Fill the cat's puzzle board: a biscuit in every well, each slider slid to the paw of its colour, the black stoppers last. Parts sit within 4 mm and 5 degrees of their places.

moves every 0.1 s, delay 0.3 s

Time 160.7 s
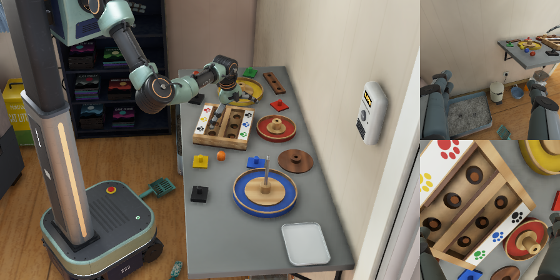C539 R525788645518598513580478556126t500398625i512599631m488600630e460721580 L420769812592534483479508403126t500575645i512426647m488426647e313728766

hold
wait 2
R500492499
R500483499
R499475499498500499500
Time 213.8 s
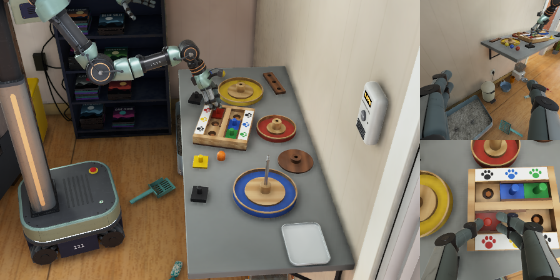C539 R509782657545589491482499402022t500480646i512519647m488519647e406738645 L425769829581534451446508416126t500575645i512426647m488426647e308728823

R485500445500492499500
R485500445500492500500
R486501446500492500500
R485501445500492500500
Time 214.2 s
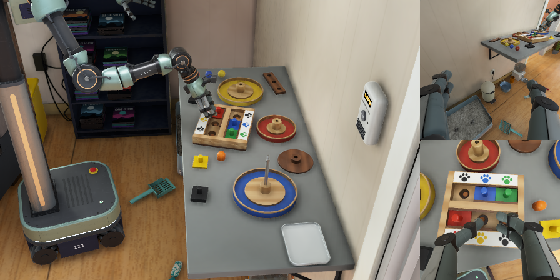C539 R504779637548588494492498400022t500480646i512519647m488519647e400735624 L424769829581534451446508416126t500575645i512426647m488426647e308728823

R485502448501492500500
R487504454502493500500
R489507459502494500500
R492510470501495500500
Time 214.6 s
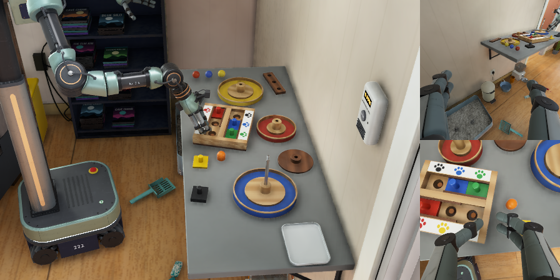C539 R498780615548588500503498400022t500480646i512519647m488519647e393721601 L425769829581534451446508416126t500575645i512426647m488426647e309728823

R493513477
R495514488500498500500
R497512495
R499506499
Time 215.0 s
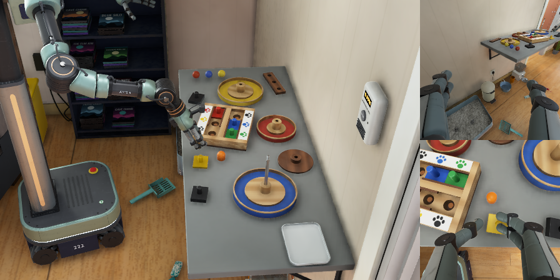C539 R494783600548588506512500401022t500480646i512519647m488519647e390710592 L424769829581534451446508416126t500575645i512426647m488426647e309728823

hold
hold
hold
hold
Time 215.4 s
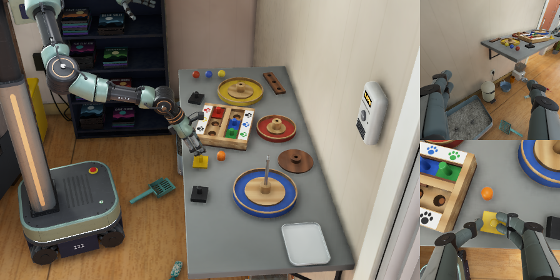C539 R493787597548588506513500401022t500480646i512519647m488519647e389712593 L425769829581534451446508416126t500575645i512426647m488426647e309728823

R498506498
R498512496500501500500
R499516496
R499514497500501499500
R499512499
R498509500
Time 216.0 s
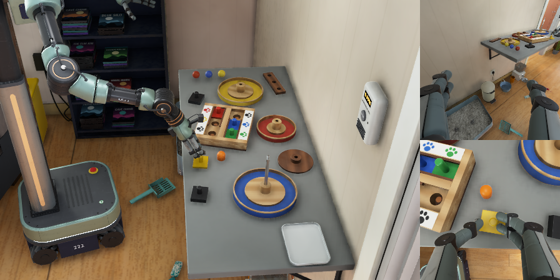C539 R493790597547588506512500401022t500480646i512519647m488519647e389714594 L424769829581534451446508416126t500575645i512426647m488426647e309728823

R499504500500500500500
hold
hold
hold
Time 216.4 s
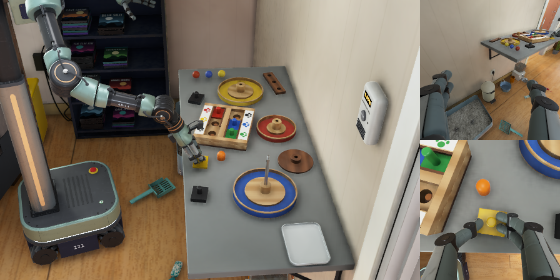C539 R493795596548588506511500401022t500480646i512519647m488519647e390718597 L425769829581534451446508416126t500575645i512426647m488426647e309728823

Rt500506500i500495500m500495500
hold
Rt500506500i500495500m500495500
Rt500506500i500494500m500495500
Rt500501500i500499500m500495500
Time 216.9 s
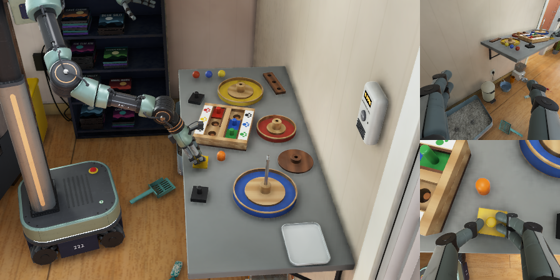C539 R493796596548588506512500401017t500482646i512517647m488517647e390718598 L425769829581534451446508416126t500575645i512426647m488426647e309728823

Rt500502499i500498499m500499500
Rt500507497i500495498m500497498
Rt500511495i500492497m500494497
Rt500510496
hold
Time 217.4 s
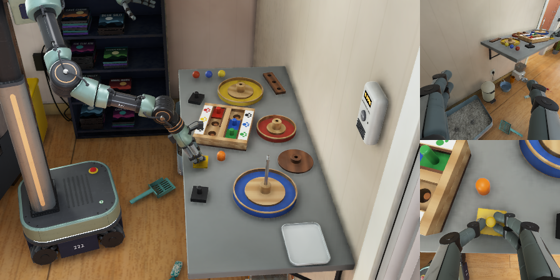C539 R493796596548588506512500401011t500485646i512514647m488513647e390718598 L424769829581534451446508416126t500575645i512426647m488426647e309728823

Rt500508497
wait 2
R499490500
R499480500
R500469501
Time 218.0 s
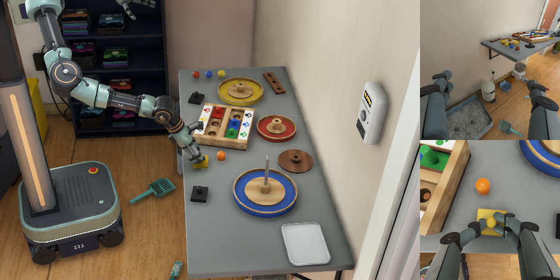C539 R493796596548588506511500401009t500487645i512514647m488513646e390718598 L425769829581534451446508416126t500575645i512426647m488426647e309728823

R501464506500501500500
R504464519501502499500
R507467532502504498500
R510476542502505497500t500509497i500491497
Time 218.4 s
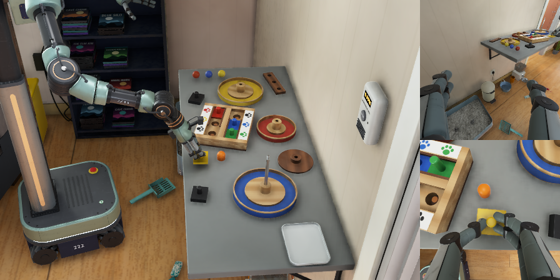C539 R493789596548588506511500401009t500487645i512514647m488513646e389713594 L425769829581534451446508416126t500575645i512426647m488426647e309728823

R513483547502505496500m500494498
R513488549502505496500
R512491546503505497500t500509496m500493497
R510501538503505497500
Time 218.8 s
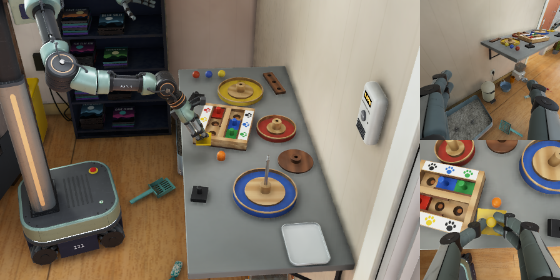C539 R496776607550586505507501400009t500487646i512514647m488513646e390709591 L424769829581534451446508416126t500575645i512426647m488426647e309728823

R507512529t500510496
R503520516501502499500i500491496
R501522507i500490496
R499519501
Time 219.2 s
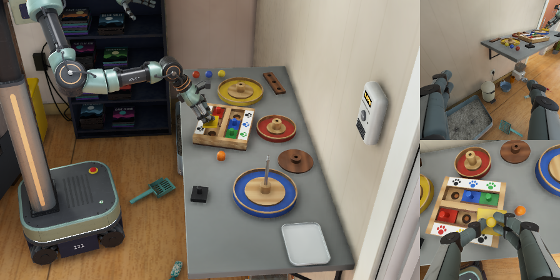C539 R502774626554584504499505400009t500487646i512514647m488512646e393722603 L425769829581534451446508416126t500575645i512426647m488426647e309728823

R499513500
Rt500511495m500493497
hold
hold
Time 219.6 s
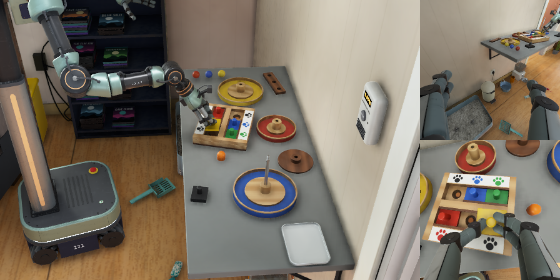C539 R503782630555583504498506400009t500487646i512513647m488512646e393729610 L425769829581534451446508416126t500575645i512426647m488426647e308728823

hold
hold
R498501499500501499500
R498503499501504498500
R497504499501506498500
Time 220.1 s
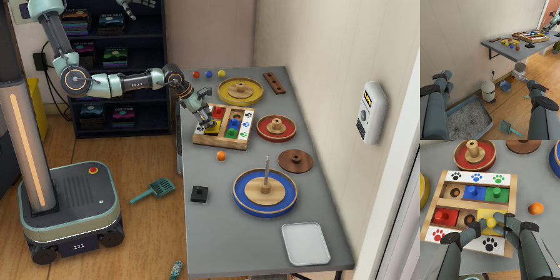C539 R503784630555583504498506400008t500487645i512514647m488512646e393730611 L424769829581534451446508416126t500575645i512426647m488426647e308728823

R497503499
R497502498500502499500
R498503498499501501500
R500504500498500504500
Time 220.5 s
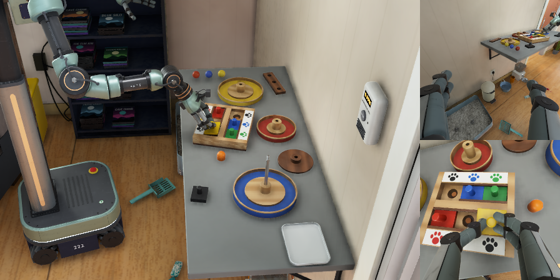C539 R503785630557582501492507401008t500487645i512514647m488512646e392731611 L425769829581534451446508416126t500575645i512426647m488426647e308728823

R501504501497499507500
R501504501497499508500
R502504501496500507500
R501504501497500505500
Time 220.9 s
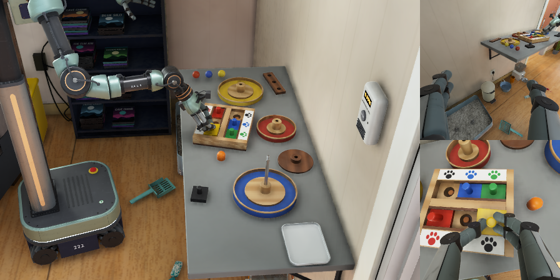C539 R503787630554584499492505400009t500487645i512514647m488512646e392732613 L424769829581534451446508416126t500575645i512426647m488426647e308728823

R501504501498500503500
R500503501499500502500
R500501502
R500500503
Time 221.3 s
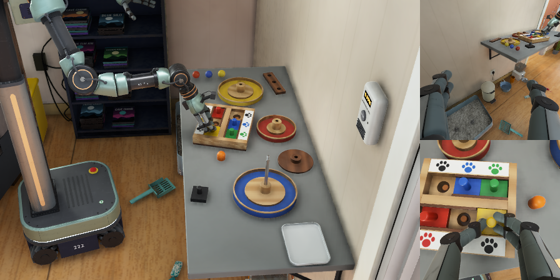C539 R503789630546589496492500400008t500487645i512514647m488512646e397733618 L425769829581534451446508416126t500575645i512426647m488426647e308728823

R500500503
R500500503
hold
hold
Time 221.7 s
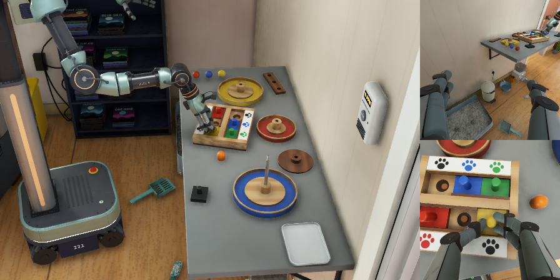C539 R504790631545589495492499400009t500487645i512514647m488512646e399734621 L424769829581534451446508416126t500575645i512426647m488426647e308728823

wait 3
R500500505
R501500512
R503500519
R504499523
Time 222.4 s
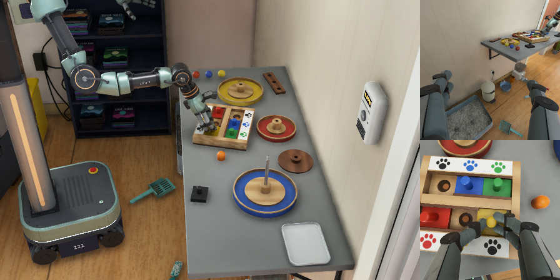C539 R504790632545589495492499400008t500487645i512514647m488512646e399734621 L424769829581534451446508416126t500575645i512426647m488426647e308728823

R504499523
R504500519
R503500515
R501499511
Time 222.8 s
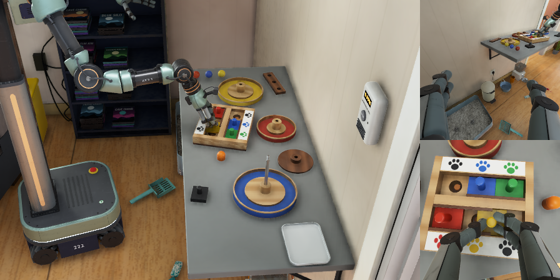C539 R505790639545589495492499400009t500488645i512514647m488513646e400736627 L425769829581534451446508416126t500575645i512426647m488426647e309728823

hold
hold
hold
Rt500510496i500489495
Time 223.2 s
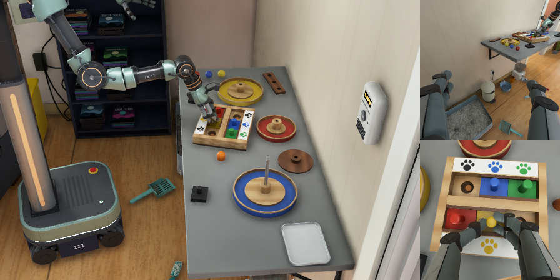C539 R507790645545589495492499400009t500488645i512514647m488513646e402737632 L424769829581534451446508416126t500575645i512426647m488426647e308728823

hold
R500500500
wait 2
Rt500507497i500492497m500494498
Rt500503499i500497499m500498499
R499499499t500499500i500501500m500501500
Rt500498500i500502500m500502500
Rt500497500i500503500m500503500
Rt500496500i500504500m500504500
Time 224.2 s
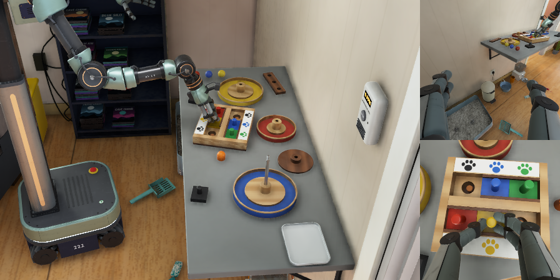C539 R507790645545589495492499400010t500487645i512514647m488513646e402738633 L424769829581534451446508416126t500575645i512426647m488426647e308728823

Rm500504500
Rt500497500i500501500m500502500
hold
hold
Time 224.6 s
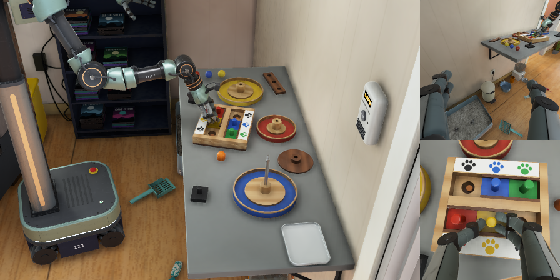C539 R507790645545589495492499400017t500483646i512518647m488516646e402738633 L425769829581534451446508416126t500575645i512426647m488426647e308728823

Rm500501501
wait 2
R499490500t500499500
R498480502
R495473510500498500500
R490473520500495500500
